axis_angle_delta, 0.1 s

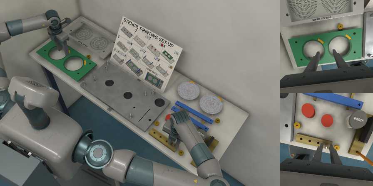R 384 -436 41, 0 1 -100, -10 -100 -1, 28. L 612 407 91, 0 0 -100, -19 -98 0, 56. Base. Camera -203 -545 1339, 50 26 -83, 46 -89 0

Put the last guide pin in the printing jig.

right position: 0.1 0.1 0.0; rotation: 0.14 0.99 -0.02 0.1; gripper: 0.0
left position: 0.0 0.0 0.0
base: 0.0 0.0 0.0
